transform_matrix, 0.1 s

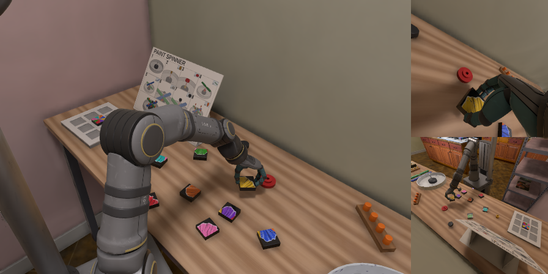R 492 165 907, -4 2 -100, 89 -46 -5, 43, tips 13 10 105, 18 66 105, 3 66 105. Base. Camera 24 -311 1556, 44 67 -60, 85 -53 2
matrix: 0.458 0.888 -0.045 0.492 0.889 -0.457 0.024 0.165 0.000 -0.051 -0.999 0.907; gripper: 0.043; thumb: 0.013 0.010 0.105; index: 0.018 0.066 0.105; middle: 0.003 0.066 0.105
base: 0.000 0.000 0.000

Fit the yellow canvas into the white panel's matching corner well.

matrix: 0.653 0.755 -0.055 0.469 0.757 -0.653 0.027 0.216 -0.016 -0.059 -0.998 0.907; gripper: 0.029; thumb: 0.014 0.025 0.103; index: 0.018 0.058 0.104; middle: 0.003 0.060 0.104
